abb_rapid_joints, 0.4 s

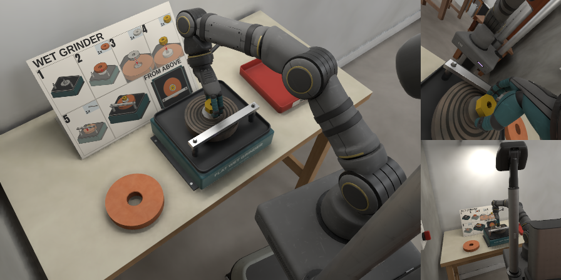R joints -11 49 19 55 5 110 -147, 443 186 154, -1 0 -100, -100 8 1, 48, tips 12 9 105, 20 69 105, 5 69 105. Torso joints 504. Base. Camera -126 464 881, 52 -25 -81, -42 -91 2
MoveAbsJ [-11.4,48.9,19.5,55.0,5.0,110.1,-146.6], vmax, fine, tool0;
g_MoveTo 47.8;
Set_thumb [12.3,8.6,104.7];
Set_index [20.1,69.0,105.4];
Set_middle [4.9,69.0,105.5];
Set_torso [503.5];
Set_base [0.0,0.0,0.0];

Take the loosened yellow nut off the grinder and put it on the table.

MoveAbsJ [-7.1,44.0,18.6,63.0,13.5,101.1,-134.4], vmax, fine, tool0;
g_MoveTo 50.8;
Set_thumb [12.1,7.4,104.6];
Set_index [20.1,70.6,105.3];
Set_middle [4.9,70.9,105.4];
Set_base [0.0,-0.1,0.0];
